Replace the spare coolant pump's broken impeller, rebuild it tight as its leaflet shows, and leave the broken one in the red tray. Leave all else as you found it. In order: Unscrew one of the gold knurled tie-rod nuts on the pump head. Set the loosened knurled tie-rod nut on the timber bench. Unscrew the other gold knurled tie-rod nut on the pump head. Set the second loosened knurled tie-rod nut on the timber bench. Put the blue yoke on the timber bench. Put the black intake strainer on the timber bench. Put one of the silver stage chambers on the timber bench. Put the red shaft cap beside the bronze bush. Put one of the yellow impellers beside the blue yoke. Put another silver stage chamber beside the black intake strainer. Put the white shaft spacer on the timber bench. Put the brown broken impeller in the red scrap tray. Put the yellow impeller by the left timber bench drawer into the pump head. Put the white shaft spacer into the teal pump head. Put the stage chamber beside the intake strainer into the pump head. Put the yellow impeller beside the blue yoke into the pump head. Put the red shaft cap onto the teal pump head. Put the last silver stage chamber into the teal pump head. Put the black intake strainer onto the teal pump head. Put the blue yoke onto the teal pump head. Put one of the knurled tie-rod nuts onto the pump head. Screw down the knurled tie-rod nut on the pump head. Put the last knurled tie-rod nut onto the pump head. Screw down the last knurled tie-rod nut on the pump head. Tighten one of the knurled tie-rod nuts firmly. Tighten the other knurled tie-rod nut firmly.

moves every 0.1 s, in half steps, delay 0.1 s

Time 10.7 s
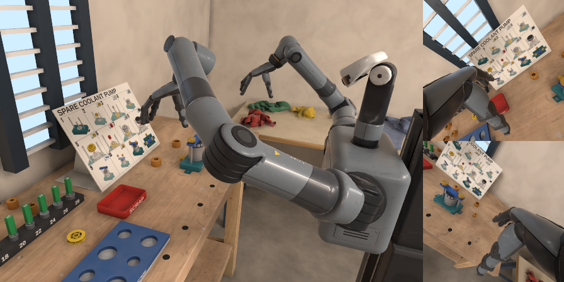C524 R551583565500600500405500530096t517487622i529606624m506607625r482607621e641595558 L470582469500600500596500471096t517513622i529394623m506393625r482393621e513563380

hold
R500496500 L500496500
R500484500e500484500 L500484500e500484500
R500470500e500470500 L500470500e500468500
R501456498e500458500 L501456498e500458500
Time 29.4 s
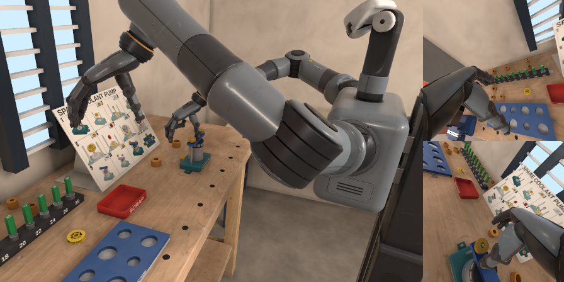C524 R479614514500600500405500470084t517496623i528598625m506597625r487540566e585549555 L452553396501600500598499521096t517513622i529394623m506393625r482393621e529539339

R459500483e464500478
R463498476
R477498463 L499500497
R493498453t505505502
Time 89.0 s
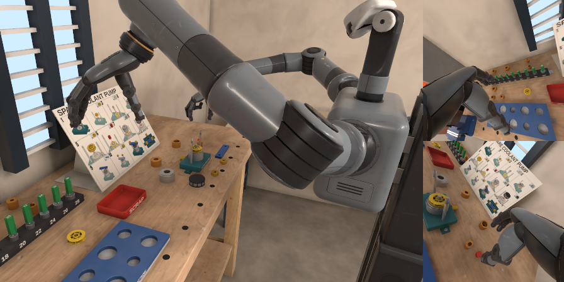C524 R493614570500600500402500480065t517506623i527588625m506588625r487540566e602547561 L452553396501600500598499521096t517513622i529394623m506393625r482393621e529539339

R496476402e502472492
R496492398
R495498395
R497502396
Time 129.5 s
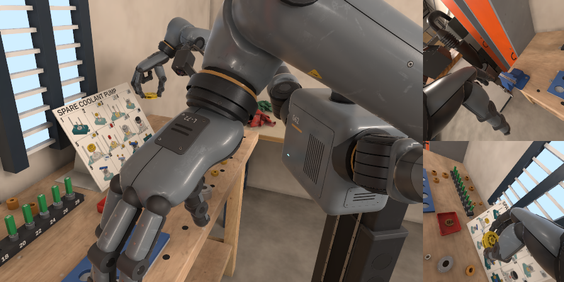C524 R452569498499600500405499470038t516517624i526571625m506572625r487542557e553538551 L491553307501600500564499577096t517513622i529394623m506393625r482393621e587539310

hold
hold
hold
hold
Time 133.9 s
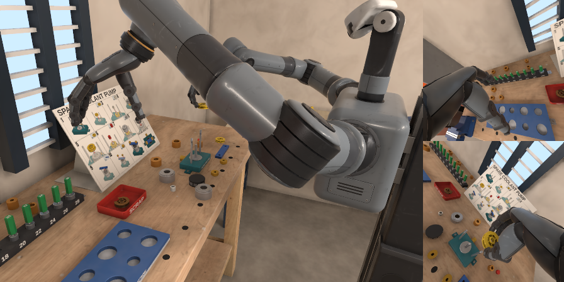C524 R496585527501600500400501497038t516517624i526571625m506572625r487542557e601559562 L452553398501600500598499520096t517513622i529394623m506393625r482393621e528539340

R490610490499482502500e497542501
R496606495499484502500
R498588499
R500566500500496500500
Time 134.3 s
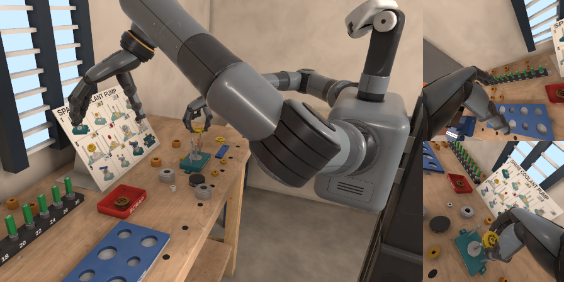C524 R492611523500600500402500482038t516517624i526571625m506572625r487542557e599568562 L452553398501600500598499520096t517513622i529394623m506393625r482393621e528539340

R501534498
R502510501
R502500501
hold
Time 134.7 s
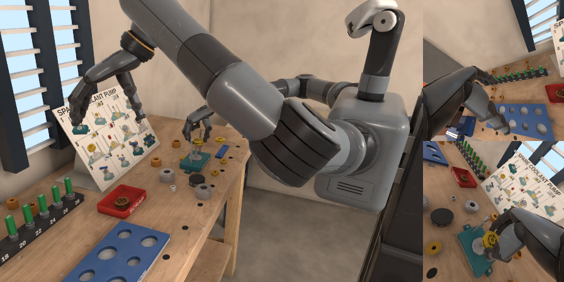C524 R492620523500600500402500480038t516517624i526571625m506572625r487542557e599572562 L452553398501600500598499520096t517513622i529394623m506393625r482393621e528539340

hold
R496500500
R491500500
R494506499501502503500
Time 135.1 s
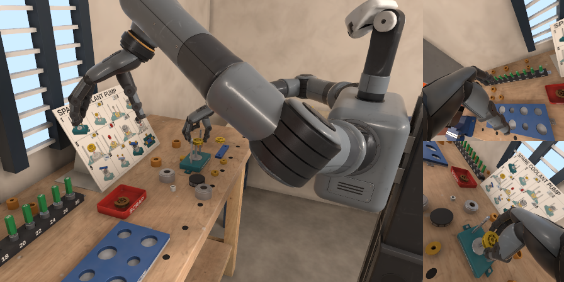C524 R491620523500600500402500480038t516517624i526571625m506572625r487542557e599572562 L452553398501600500598499520096t517513622i529394623m506393625r482393621e528539340

R498512499
R500516500500500500500
R500514500
R501510498
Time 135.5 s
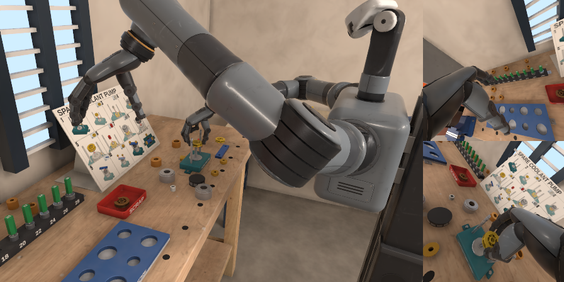C524 R490622523500600500402500481038t516517624i526571625m506572625r487542557e599574562 L452553398501600500598499520096t517513622i529394623m506393625r482393621e528539340

Rt502517497m500490497r500501499
R502502501
hold
R502502501
R502518501
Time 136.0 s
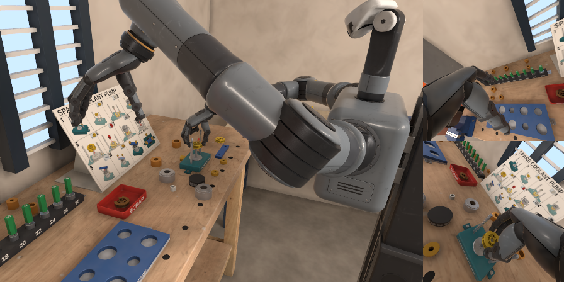C524 R490623523500600500402500481038t516517624i526571625m506572625r486543556e598574562 L452553398501600500598499520096t517513622i529394623m506393625r482393621e528539340

R502536501
R502544501
R500542500
R500534500
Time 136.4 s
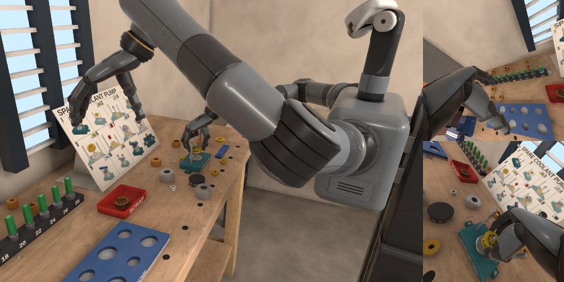C524 R490629523500600500402500481038t517517624i526571625m506572625r486543556e599577561 L452553398501600500598499520096t517513622i529394623m506393625r482393621e528539340

R502522501
R502512501
hold
hold
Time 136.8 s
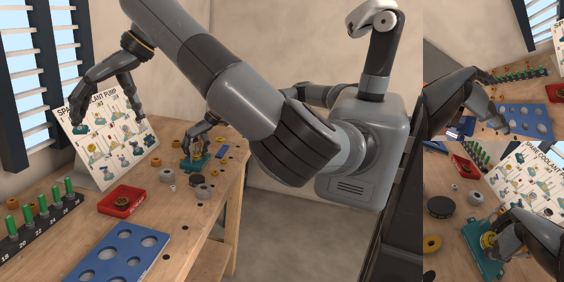C524 R490635523500600500402500481038t517517624i526571625m506572625r486543556e598580561 L452553398501600500598499520096t517513622i529394623m506393625r482393621e528539340

Rt501513498i500494499m500493498
R502500501t500504500i500498500m500497500
R502498501t500499500i500501500m500501500
R500494500t500499500i500501500m500501500
R500472500t500498500i500501500m500501500
R500442500t500498500i500502500m500502500
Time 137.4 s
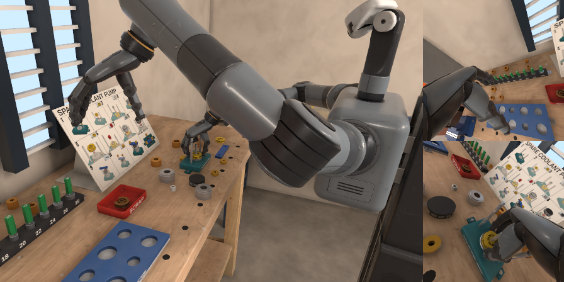C524 R491634523500600500402500481041t517516624i526573625m506574625r486543556e598580561 L452553398501600500598499520096t517513622i529394623m506393625r482393621e528539340

R502414501t500494500i501507500m500507500r500499502e499454506
R500402496i501508500m500508500r500499505
R493406476t500498500r500499505
R484424450r500499505
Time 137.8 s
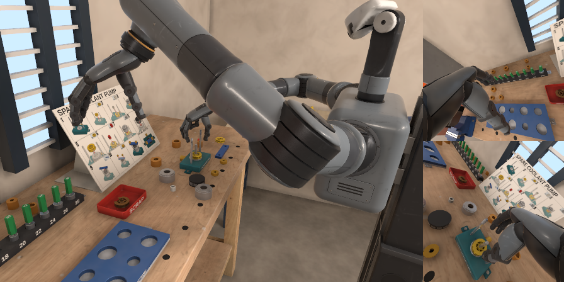C524 R490615522499600500402499481054t517510624i527580625m506581625r487542560e598572562 L452553398501600500598499520096t517513622i529394623m506393625r482393621e528539340

R473456424r500499505
R467484405r500499504
R466500398r500499503
R466504398e427506459
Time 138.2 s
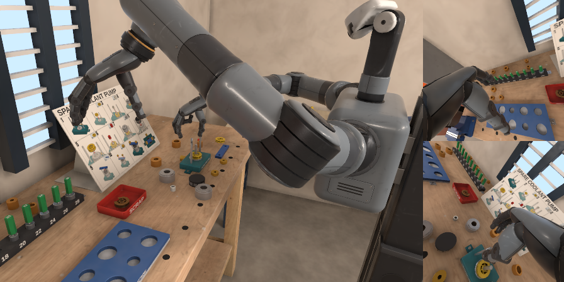C524 R484607505500600500402500481054t517511624i527582625m506582625r487541565e587570558 L452553398501600500598499520096t517513622i529394623m506393625r482393621e528539340

R465514400e432504457
R468528403 Le500502500
R473550415500498500500
R476568430
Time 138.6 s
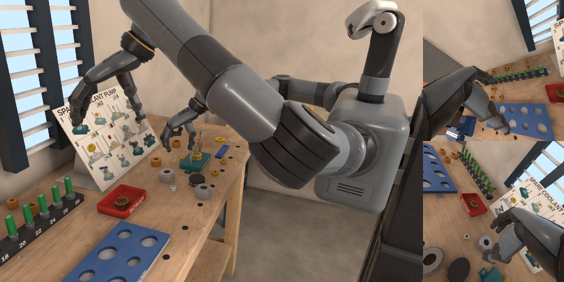C524 R477612484500600500402500481054t517511624i527582625m506582625r487540566e572571548 L452553398501600500598499520096t517513622i529394623m506393625r482393621e528540340

R485590451
R491596470
R496584486
R497562496
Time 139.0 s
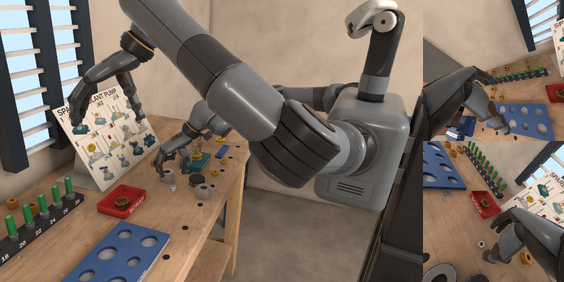C524 R474630474501600500402501480054t517511624i527582625m506582625r487540566e565580540 L452553398501600500598499520096t517513622i529394623m506393625r482393621e528539340

R500534500
R502512501
hold
hold
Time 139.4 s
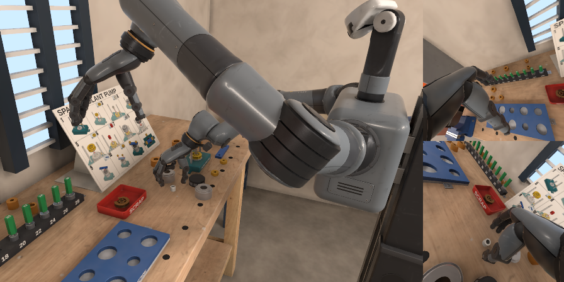C524 R473637474500600500402500480054t517511624i527582625m506582625r487540566e566585539 L452553398501600500598499520096t517513622i529394623m506393625r482393621e528539340

R503522499t500503500i500497500m500496500
R504540500t500508500i499492500m500491500
R504532500t500512500i499488500m500487500
Rt500511500i499488500m500487500
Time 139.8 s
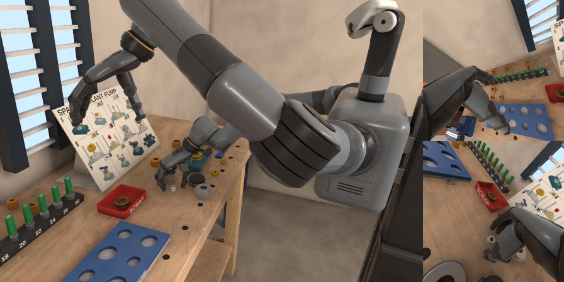C524 R474642474500600500402500480044t517516624i526576625m506576625r487540566e566587539 L452553398501600500598499520096t517513622i529394623m506393625r482393621e528539340

Rt500511500i499487500m500486500
Rt500510500i499488500m500488500
Rt500511499i499493499m500493499
Rt500501499
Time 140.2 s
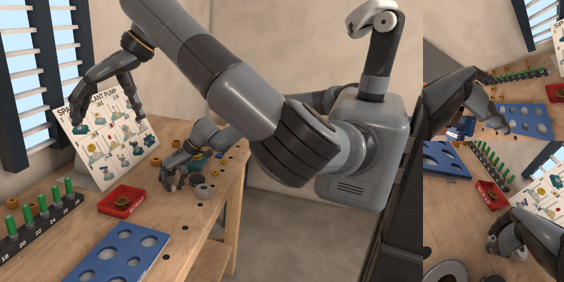C524 R474642474500600500402500480014t517530624i525561625m506560625r487540566e567588539 L452553398501600500598499520096t517513622i529394623m506393625r482393621e528539340

Rt501506498i500495499m500495498r500500499
Rt501511497i499492498m500492497r500500497
Rt502514496i499491498m500492497
R500496500r500500497
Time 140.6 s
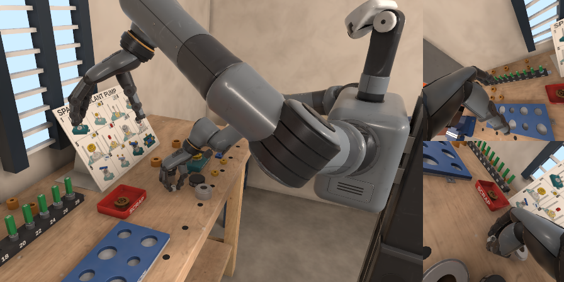C524 R474642474500600500402500480008t517532623i524558625m506557624r487540564e567588539 L452553398501600500598499520096t517513622i529394623m506393625r482393621e528539340

R500476500t501515495i499492497m500493497r500500497
R502450501r500500497
R503422506t501514496r500500497e499456515
R506404514
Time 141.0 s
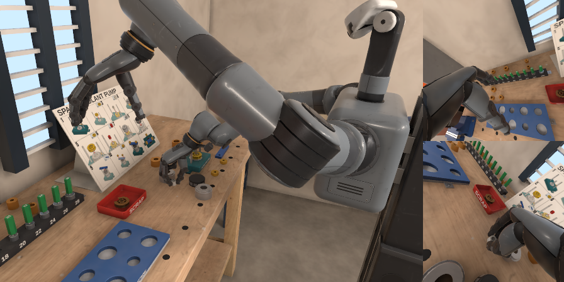C524 R474637474500600500402500480008t517533623i524557625m506557624r487540561e567586540 L452553398501600500598499520096t517513622i529394623m506393625r482393621e528539340

R509394530r500501497
R517402545
R523418567
R529440586r500501499e554466547
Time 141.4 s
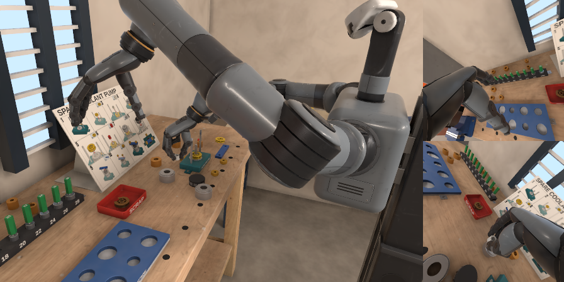C524 R476616480499600500402499480008t516532623i524557624m506556624r487541558e569575545 L452553398501600500598499520096t517513622i529394623m506393625r482393621e528539340

R533464599e566474551 Le500500500
R536484606e572482548
R535496607e573488541
R534500607
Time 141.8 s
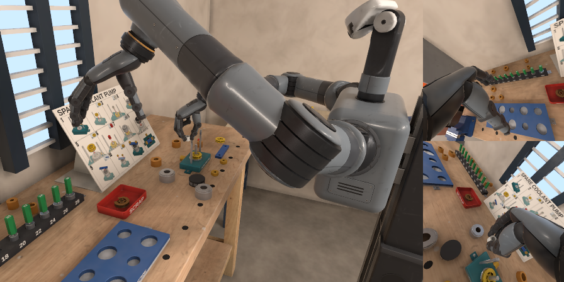C524 R484607503499600500402499480008t516532623i524557624m506556624r487542557e583570556 L452553398501600500598499520096t517513622i529394623m506393625r482393621e528539340

R532522597
R527542580
R516554547
R505556516
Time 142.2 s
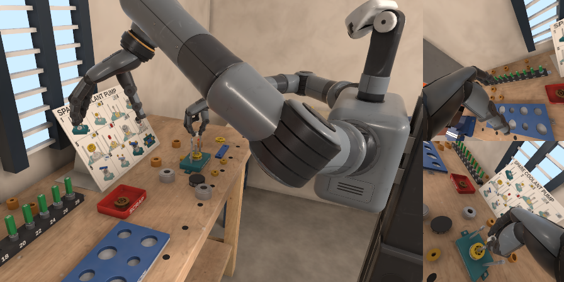C524 R491613522500600500402500480008t516532623i524557624m506556624r487542557e597569562 L452553398501600500598499520096t517513622i529394623m506393625r482393621e528539340

R499536502
hold
hold
hold
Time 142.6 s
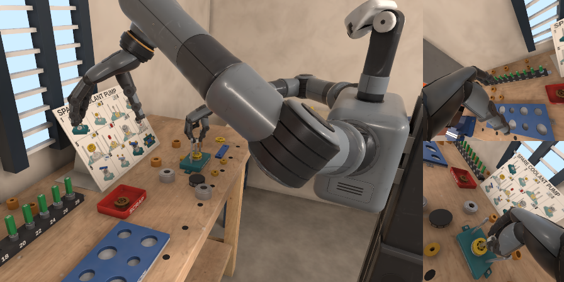C524 R491619523500600500402500480008t516532623i524557624m506556624r487542557e599572562 L452553398501600500598499520096t517513622i529394623m506393625r482393621e528539340

R500508500
R497518501
R497522501
R498518499
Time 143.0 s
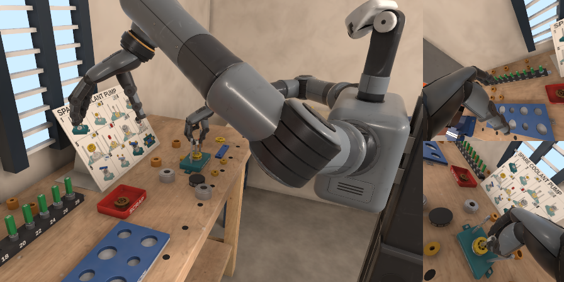C524 R491621523500600500402500480008t516532623i524557624m506556624r487542557e598573562 L452553398501600500598499520096t517513622i529394623m506393625r482393621e528539340

R501510498
hold
hold
R500500500
R500502500
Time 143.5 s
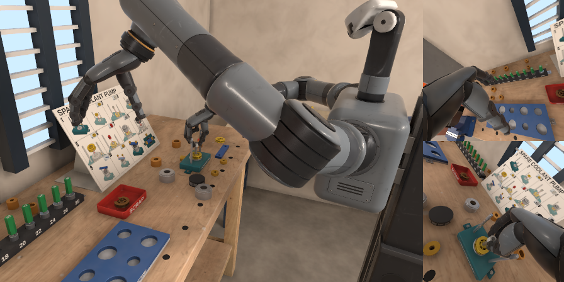C524 R491623523500600500402500480008t516532623i524557624m506556624r487542557e598574562 L452553398501600500598499520096t517513622i529394623m506393625r482393621e528539340

R500514500
R500528500
R500532500
R500530500
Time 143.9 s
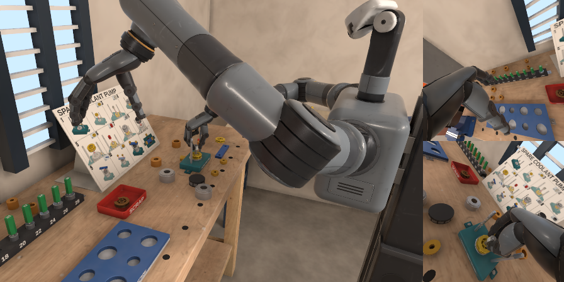C524 R491627523500600500402500480008t516532623i524557624m506556624r487542557e598576561 L452553398501600500598499520096t517513622i529394623m506393625r482393621e528539340

R500524500
R500518500
hold
hold
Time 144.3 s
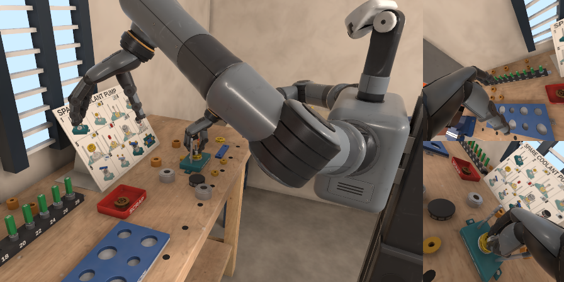C524 R490632523500600500402500480008t516532623i524557624m506556624r487542557e598578561 L452553398501600500598499520096t517513622i529394623m506393625r482393621e528539340

hold
Rt502511497i500494498m500495498r500501500
R502500501t500504499i500498499m500498499r500501500
Rt500499500i500501500m500501500r500499500
R500498500t500499500i500501500m500501500r500499500
Rt500498500i500502500m500502500e502494501
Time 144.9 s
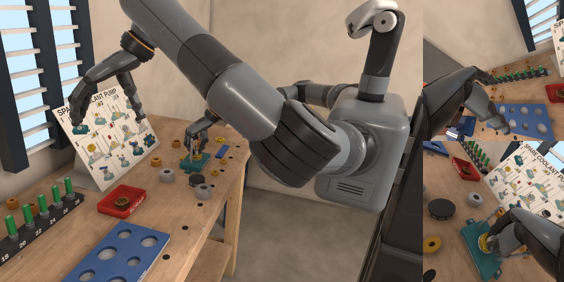C524 R491632523500600500402500480010t516531623i525558624m506557625r486543557e598578561 L452553398501600500598499520096t517513622i529394623m506393625r482393621e528539340

R500492500t500498500i500502500m500502500
R500470500t500494500i501507500m500508500r500500502
R500444500t500490500i501512500m500513500r500499505
R500416500t500486500i502516500m500517500r500499505
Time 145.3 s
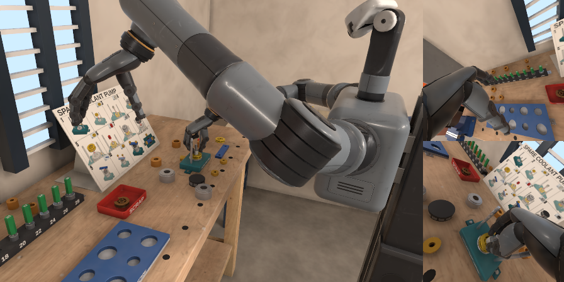C524 R491630523500600500402500480014t516529623i525560625m506560625r487542557e598577561 L452553398501600500598499520096t517513622i529394623m506393625r482393621e528539340

R503402495t500483500i502517500m500517500r500499506
R506412467t500482500i502517500m500517500r500499505e493458501
R511434438t501483500i502517500m500517500
R515464413t501490500r500500502
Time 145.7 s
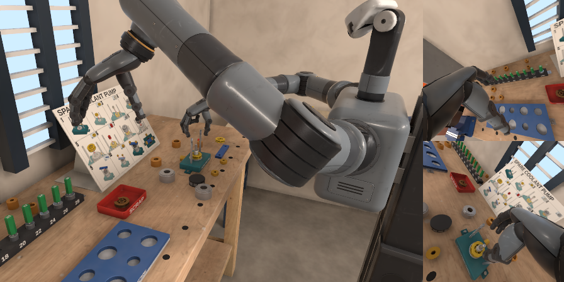C524 R491610520500600500402500480057t516509624i527583625m506583625r487540565e598569562 L452553398501600500598499520096t517513622i529394623m506393625r482393621e528539340

R516488398
R518500394
R518502394
R518510394
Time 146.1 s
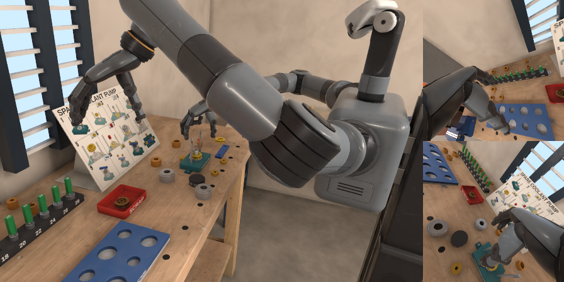C524 R494606500500600500402500480078t517499624i528594625m506594625r487540566e591568559 L452553398501600500598499520096t517513622i529394623m506393625r482393621e528539340

R517520396
R516540407
R514562419
R510582439e471542473
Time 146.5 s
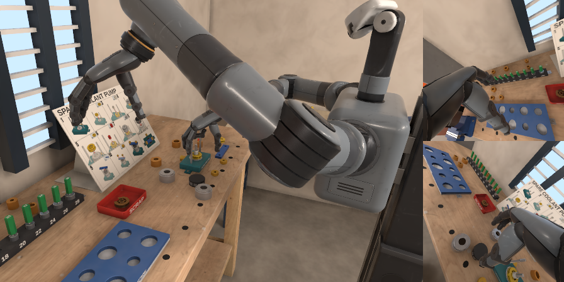C524 R498609480500600500402500480078t517499624i528594625m506594625r487540566e579573553 L452553398501600500598499520096t517513622i529394623m506393625r482393621e528539340

R506592463e487544482
R505582482
R503562495
R500532500
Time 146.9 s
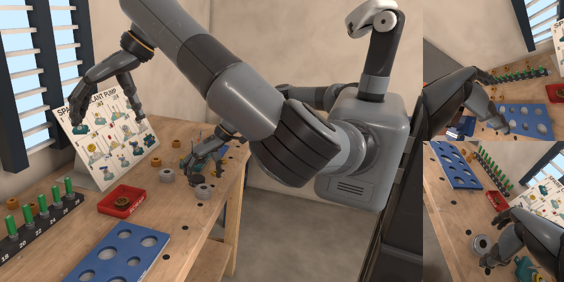C524 R500626468500600500402500480078t517499624i528594625m506594625r487540566e575582549 L452553398501600500598499520096t517513622i529394623m506393625r482393621e528539340

R500512500
R500500500
hold
hold
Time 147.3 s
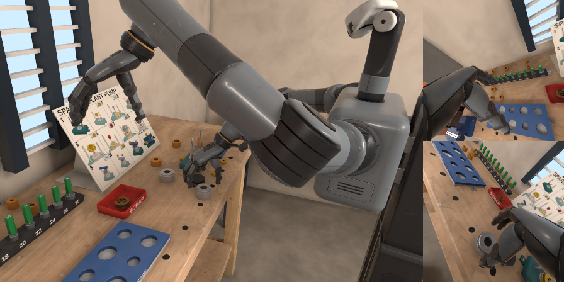C524 R500633468500600500402500480078t517499624i528594625m506594625r487540566e576585548 L452553398501600500598499520096t517513622i529394623m506393625r482393621e528539340

hold
R502522501t500506500i499494500m500495500
R502544501t500511500i499489500m500489500
R500542500t500512500i499488500m500488500
R499524502t500511500i499488500m500488500
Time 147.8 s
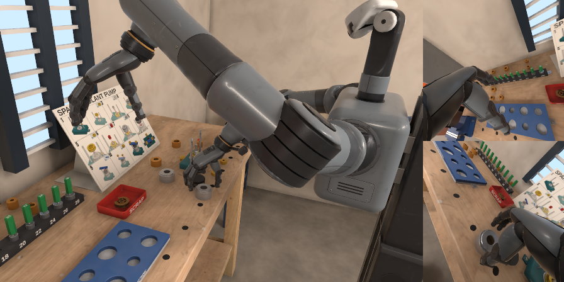C524 R500637468500600500402500480067t517504624i527588625m506589625r487540566e576587548 L452553398501600500598499520096t517513622i529394623m506393625r482393621e528539340

R500512500t500510500i500495500m500495500
Rt500498500i500501500m500495500
Rt500502500i500498500m500498500
R500498500t501510499i499493499m500495498r500500498
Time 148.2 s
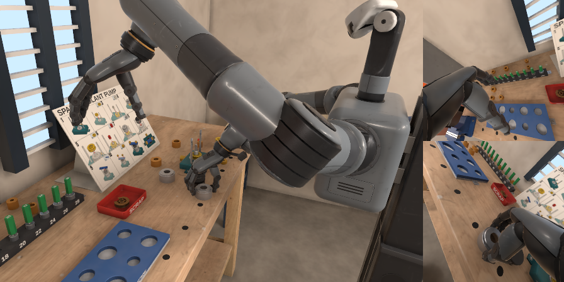C524 R500640468500600500402500480053t517511624i527581625m506579625r487540566e577589548 L452553398501600500598499520096t517513622i529394623m506393625r482393621e528539340

R502480501t501518498i499490499m500493498r500500497
R502456501t501519498m500492498r500500497
R500426504t501520497i499489499m500491498r500500497e494456511
R499406511r500500497e495444513
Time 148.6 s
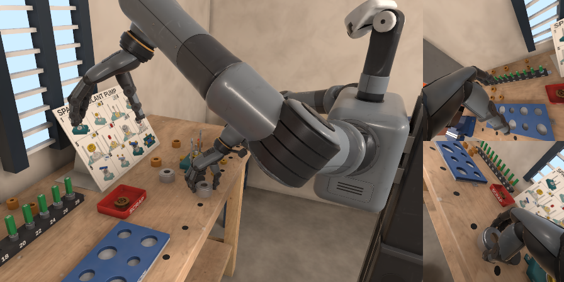C524 R500636468500600500402500480050t517512624i527580625m506578624r487540564e577587548 L452553398501600500598499520096t517513622i529394623m506393625r482393621e528539340

R497398523r500500497e504442518
R494402537m500490498r500500497e512442520
R490414556
R488428573t502519498r500501497
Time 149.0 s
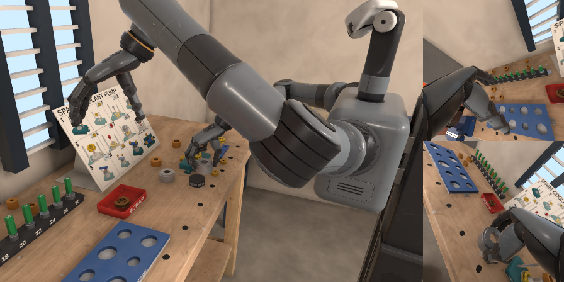C524 R499616473500600500402500480050t516512623i527579625m506578624r487540560e577575552 L452553398501600500598499520096t517513622i529394623m506393625r482393621e528539340

R487448588
R484468598
R484484602m500491498r500501499
R483494604
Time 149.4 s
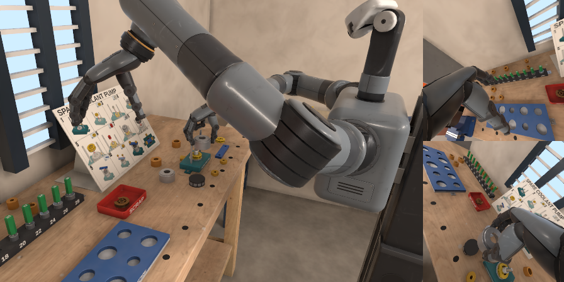C524 R496604491500600500402500480050t517512624i526579625m506578624r487541557e587568558 L452553398501600500598499520096t517513622i529394623m506393625r482393621e528539340

R483498604
R482504601
R485526587
R489550567e520510506
